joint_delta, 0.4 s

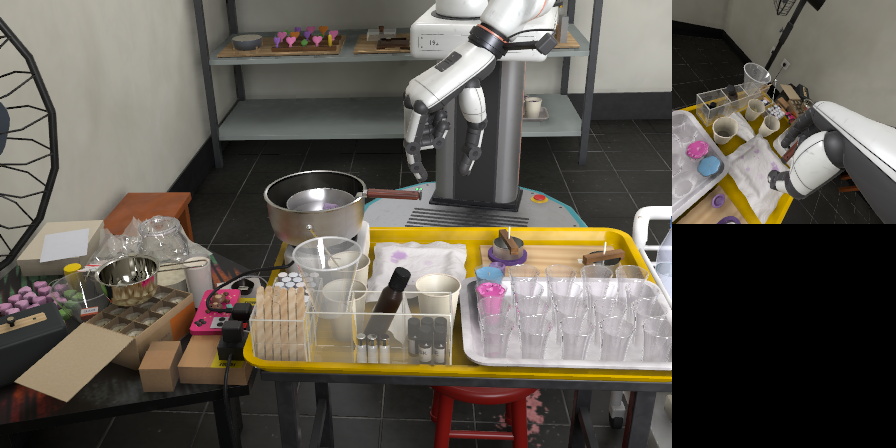R joints -17 41 97 139 -52 -49, 690 65 209, 1 0 -100, 53 -85 0, 30, tips 22 31 177, 22 103 178, 9 62 105, -14 57 94, -30 56 84. Torso joints 418. Base. Camera 1780 274 661, -84 -31 -44, -32 95 -5

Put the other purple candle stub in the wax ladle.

R427555442552451557499t500500500i500499500m500500500r500500499l500500499 B500500500
